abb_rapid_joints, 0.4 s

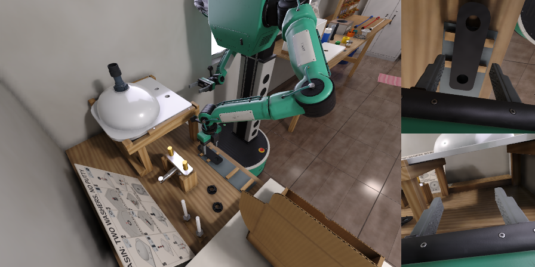R joints -52 3 -18 114 12 36 -23, 278 -133 149, 99 9 12, 9 -100 -1, 76. L joints 64 45 -103 103 63 -65 -22, 484 220 59, -1 -1 -100, -100 -2 1, 66. Torso joints 703. Base. Camera 879 667 751, -43 -56 -70, -76 65 -5
T_ROB_R: MoveAbsJ [-51.8,3.3,-18.2,114.5,12.3,36.1,-23.0], vmax, fine, tool0;
T_ROB_R: g_MoveTo 75.9;
T_ROB_L: MoveAbsJ [64.1,45.0,-102.8,103.5,63.0,-65.4,-22.2], vmax, fine, tool0;
T_ROB_L: g_MoveTo 65.5;
Set_torso [703.5];
Set_base [0.0,0.0,0.0];

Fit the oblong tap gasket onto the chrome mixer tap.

T_ROB_L: MoveAbsJ [64.1,44.7,-102.7,103.3,63.1,-65.5,-22.2], vmax, fine, tool0;
